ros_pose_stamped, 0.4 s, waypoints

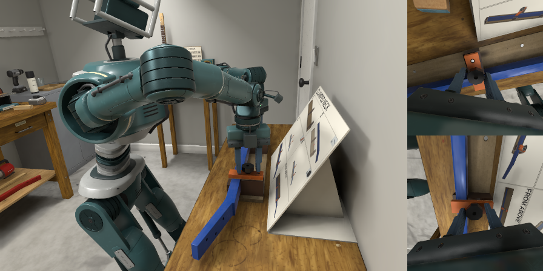R 422 -128 971, 0 -1 -100, 98 19 -1, 42. L 441 158 971, 0 -1 -100, -52 -86 1, 42. Base. Camera 445 -836 1338, -19 92 -35, 98 17 -7
right_pose: {position: {x: 0.4222, y: -0.1280, z: 0.9710}, orientation: {x: 0.636, y: 0.772, z: -0.006, w: 0.003}}
right_gripper: {position: 0.0425}
left_pose: {position: {x: 0.4412, y: 0.1581, z: 0.9709}, orientation: {x: 0.963, y: -0.269, z: 0.001, w: 0.004}}
left_gripper: {position: 0.0424}
base: {forward: 0.0000, left: 0.0000, turn_left: 0.000}

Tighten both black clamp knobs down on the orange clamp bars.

right_pose: {position: {x: 0.4219, y: -0.1279, z: 0.9701}, orientation: {x: 0.223, y: 0.975, z: -0.006, w: 0.003}}
left_pose: {position: {x: 0.4423, y: 0.1576, z: 0.9710}, orientation: {x: 0.981, y: 0.192, z: -0.004, w: 0.007}}
